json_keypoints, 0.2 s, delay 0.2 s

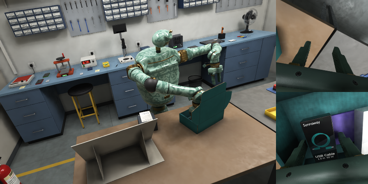R 544 -47 33, 1 0 -100, -2 100 0, 71. L 394 310 151, 20 0 -98, -1 100 0, 51. Base. Camera 1195 -749 785, -80 37 -47, 48 87 -14
{"right": {"points": [543.8, -47.8, 153.3, 545.5, -92.8, 33.2, 543.3, -2.1, 33.5]}, "left": {"points": [369.6, 309.5, 268.1, 393.7, 345.2, 150.7, 394.4, 274.5, 150.6]}, "base": [0.0, 0.0, 0.000]}

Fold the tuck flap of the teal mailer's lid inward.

{"right": {"points": [542.7, -47.4, 187.5, 544.5, -92.5, 67.4, 542.3, -1.8, 67.7]}, "left": {"points": [366.3, 270.5, 312.1, 400.2, 299.3, 195.4, 391.8, 231.1, 196.4]}, "base": [-0.1, 0.0, 0.000]}
